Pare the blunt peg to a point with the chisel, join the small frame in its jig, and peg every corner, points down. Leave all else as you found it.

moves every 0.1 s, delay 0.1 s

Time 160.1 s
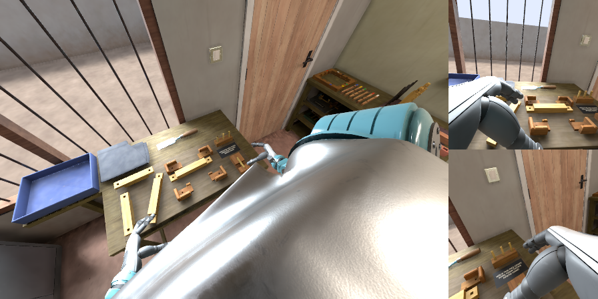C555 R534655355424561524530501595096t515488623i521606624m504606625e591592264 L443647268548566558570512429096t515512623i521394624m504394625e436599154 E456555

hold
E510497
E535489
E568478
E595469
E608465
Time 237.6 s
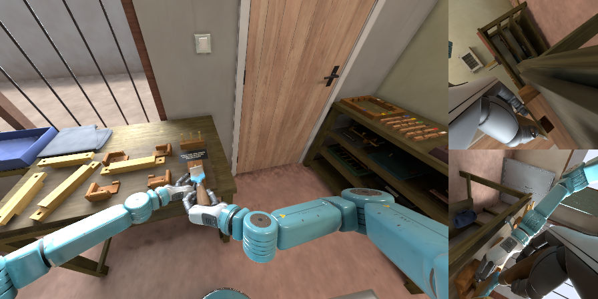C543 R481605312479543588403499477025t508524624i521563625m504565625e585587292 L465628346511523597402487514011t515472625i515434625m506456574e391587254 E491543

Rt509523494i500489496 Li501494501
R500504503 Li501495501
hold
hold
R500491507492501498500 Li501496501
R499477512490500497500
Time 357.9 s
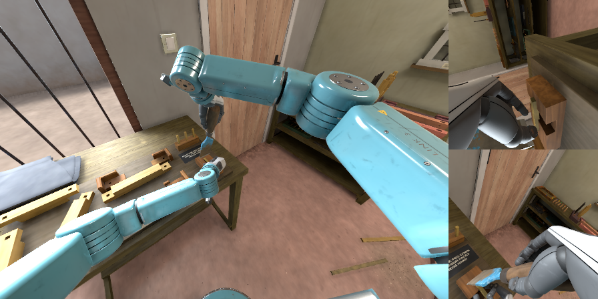C543 R486571362483598507562505578022t513525624i520559624m504565626e546530312 L482626363448553567421500438010t515472624i515434625m506458571e428588277 E491543

L509504507
L508511505
L504512503m500499501
L504507504m500499501
L505500505
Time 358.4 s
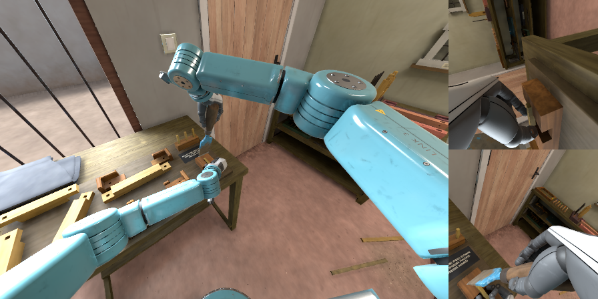C543 R486570363483598507562505578022t513525624i520559624m504565626e545530311 L484629365448553567421500438011t515472624i515435626m506457573e432589277 E491543

L503497503
L502496502
L502496501
L502496502
L502497502
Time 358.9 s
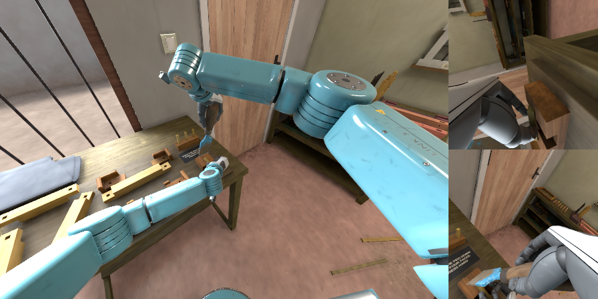C543 R486570363483598507562505578022t513525624i520559624m504565626e545530311 L486628367448553567421500438011t515472624i515435626m506456574e434588278 E491543

L503497502t501499500
L503497502
L503498502
L504499503
L504499503
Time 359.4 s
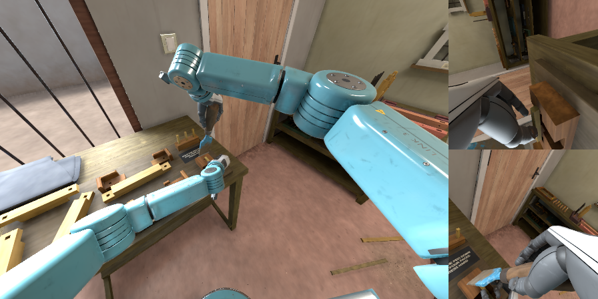C543 R486570363483598507562505578022t513525624i520559624m504565626e545530311 L487627368448553567421500438011t515472624i515435626m506456574e436587279 E491543

L503499502
L502498501
L500497498
L497496495
L493498493
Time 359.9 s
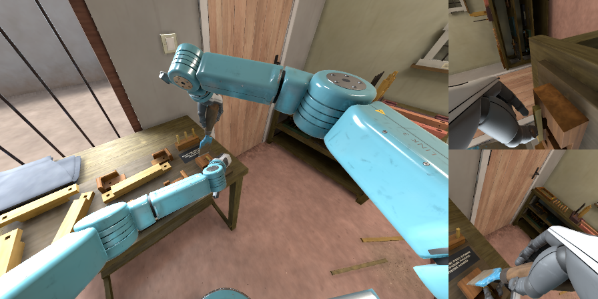C543 R486570363483598507562505578022t513525624i520559624m504565626e545530311 L488626369448553567421500438011t515471624i515435626m506456574e437586279 E491543

L492502494
L496507497
L499507499
hold
hold
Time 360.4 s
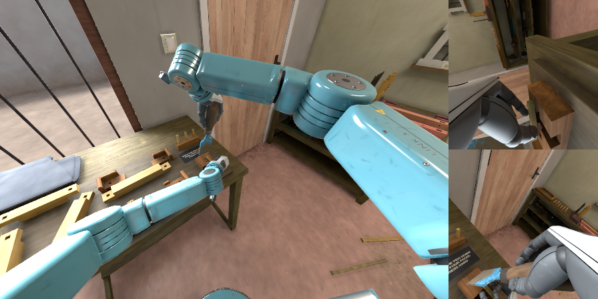C543 R486570363483598507562505578022t513525624i520559624m504565626e545530311 L486627367448553567421500438011t515471624i515435626m506456574e434588278 E491543

hold
R498497502500497499500
R496497505499494498500
R494496508498490497500
R492495511497486496500
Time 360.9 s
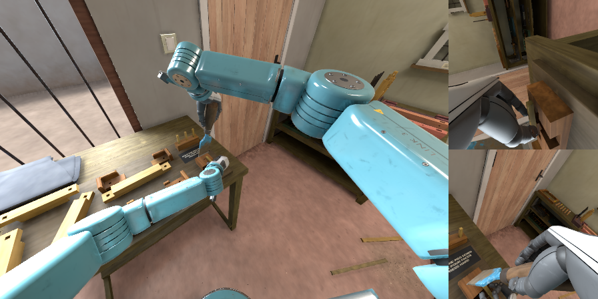C543 R484570364485599505558505582022t513525624i520559624m504565626e544530311 L486627367448553567421500438011t515471624i515435626m506456574e434588278 E491543

R491494513496483495500
R490494514496482494500
R490494514497482494500
R490494513497482494500
R490495510497481495500t501523493i500490496m500489496
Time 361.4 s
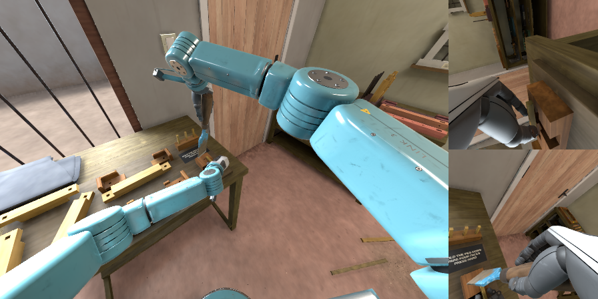C543 R480568371496600494531507595022t513525625i520559624m504565626e536528309 L486627367448553567421500438011t515471624i515435626m506456574e434588278 E491543

R489496507498481495500
R489497504499481495500
R490498502500481495500
R490499501500480496500
R490499501500480496500
